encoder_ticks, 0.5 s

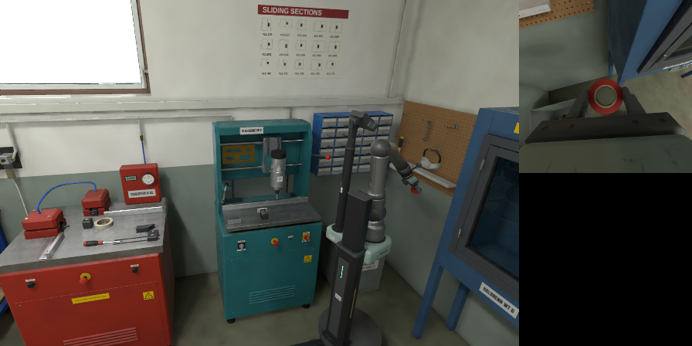R joints 7 -11 18 133 -42 34 -107, 445 -7 287, 54 -32 -78, -51 -86 0, 60. Torso joints 594. Base. Camera -1337 -821 1061, 52 76 -38, 83 -56 2
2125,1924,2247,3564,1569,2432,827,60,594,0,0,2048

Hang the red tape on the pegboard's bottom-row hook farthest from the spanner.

2173,2058,2294,3495,1275,2555,1073,50,594,0,0,2048
